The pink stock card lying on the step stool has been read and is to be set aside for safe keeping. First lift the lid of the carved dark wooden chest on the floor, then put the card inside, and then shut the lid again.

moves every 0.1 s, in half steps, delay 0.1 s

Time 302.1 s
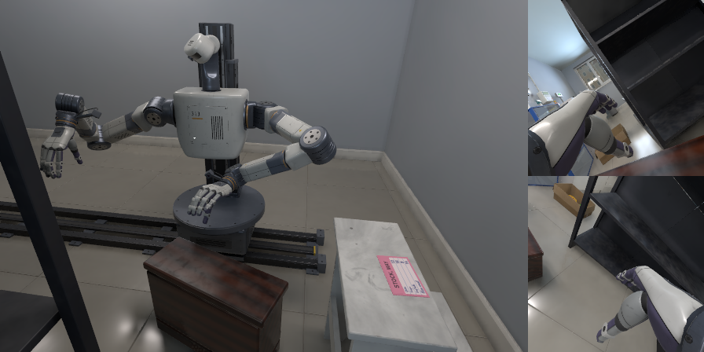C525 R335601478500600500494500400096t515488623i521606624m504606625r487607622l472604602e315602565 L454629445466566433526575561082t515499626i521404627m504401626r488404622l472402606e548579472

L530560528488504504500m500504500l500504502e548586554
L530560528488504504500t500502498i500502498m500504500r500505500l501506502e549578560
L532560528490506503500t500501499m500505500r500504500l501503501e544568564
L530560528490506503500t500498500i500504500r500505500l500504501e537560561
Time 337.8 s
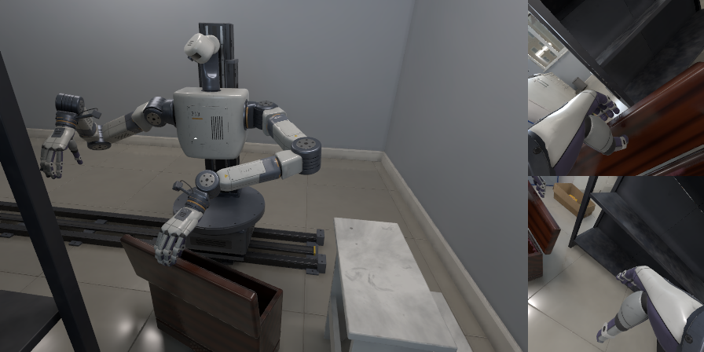C525 R335601478500600500494500400096t515488623i521606624m504606625r487607622l472604602e315602565 L440636409484594471546533582044t515481624i521423626m504422625r487422622l473421609e538584467

L535520562477500511500t500497500m500501500r500501500l500505500
L536520565476500514500t500501500i500501500m500501500l500499500
L539528571472500516500
L541534573470500518500t500505500i500497500m500498500r500498500l500496500e557572574
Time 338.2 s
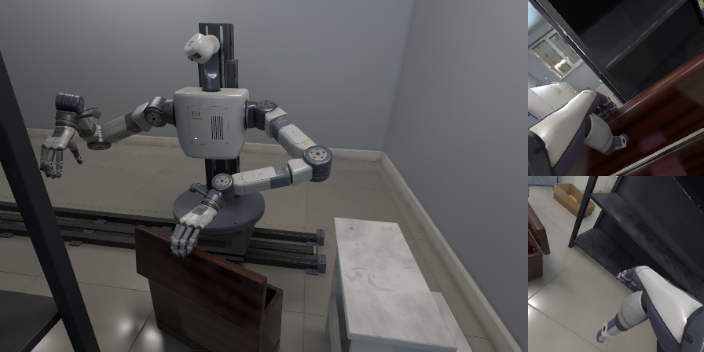C525 R335601478500600500494500400096t515488623i521606624m504606625r487607622l472604602e315602565 L446639420477588458543548577041t515480624i521425625m504424625r487423622l473422609e547592474

L541538573470500517500
L538542569470500517500t500504500i500495500m500496500r500496500l500496500
L536548565472500516500
L535548562474500514500t499500500i500496500m500496500r500496500l500497500e527548573
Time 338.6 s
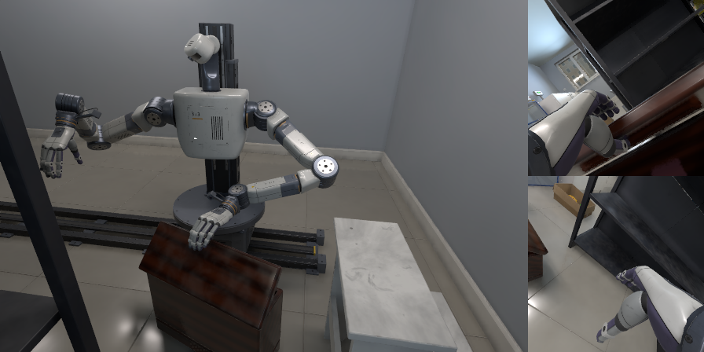C525 R335601478500600500494500400096t515488623i521606624m504606625r487607622l472604602e315602565 L454648435466572440535569563056t515491625i521420625m504420625r487420622l473417609e559610494

L533552558476500514500r500497500e519536560
L530556554477500511500i500497500m500497500r500497500l500498500e509532549
L525556545481500511500
L517550532483500509500l500499500
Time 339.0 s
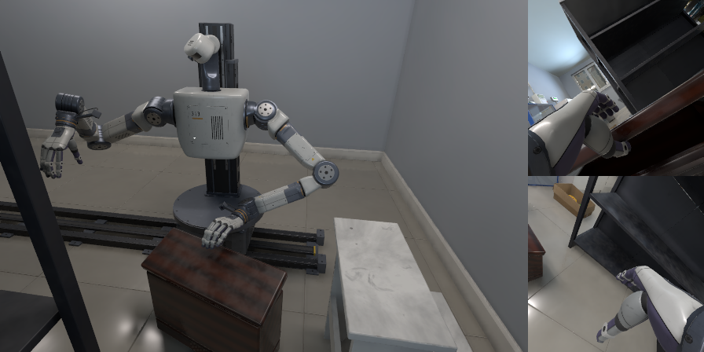C525 R335601478500600500494500400096t515488623i521606624m504606625r487607622l472604602e315602565 L461659445461559430529581552062t515494624i521417625m504417625r487416622l473415609e562617505

L509542521489500506500t500495500r500499500
L504532512492500503500t500494500
L503520506t500492499
L500512502
